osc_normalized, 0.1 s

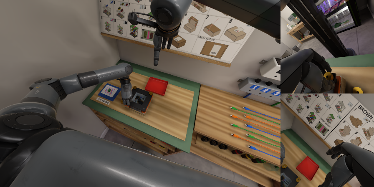R 503 49 453, 0 0 -100, 100 0 0, 96, tips 17 -13 122, 29 106 123, 6 107 125, -18 107 121. L 431 209 101, 0 0 -100, 88 47 0, 20, tips 17 -27 124, 25 -64 125, 6 -65 125, -13 -40 66. Base. Head 16 56. Camera 119 20 713, 54 15 -83, 28 -96 0

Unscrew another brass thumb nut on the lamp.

[0.000, 0.000, 0.000, 0.000, 0.000, 0.000, -1.00, 0.000, 0.000, 0.000, 0.000, 0.000, 0.000, 0.000, 0.000, 0.000, 0.000, 0.000, 0.000, -0.006, -0.003, -0.003, 0.000, 0.004, 0.323, 0.91, 0.000, 0.000, 0.000, -0.001, -0.004, -0.006, 0.000, 0.000, 0.000, 0.000, 0.000, 0.000, 0.000, 0.000, 0.000, 0.000, 0.000]
